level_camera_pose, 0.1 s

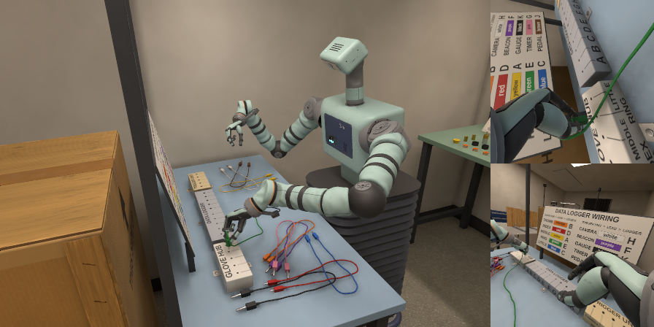R -61 477 1307, 19 77 -61, -83 -21 -52, 14, tips 13 21 104, 13 58 105, 5 37 63. L -84 626 839, -37 77 -53, 82 0 -57, 0, tips 12 -31 104, 13 -48 106, 6 -38 53. Base. Camera 1535, -2 40 92, 100 5 0
R485619577519577439417479448014t500500500i500500500m500500500 L479656460463577447582500443000t500500500i500500500m500500500 B500500500

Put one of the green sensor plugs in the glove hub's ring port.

Rm500501500 L479657460464576446582499443000t505470484i507532481
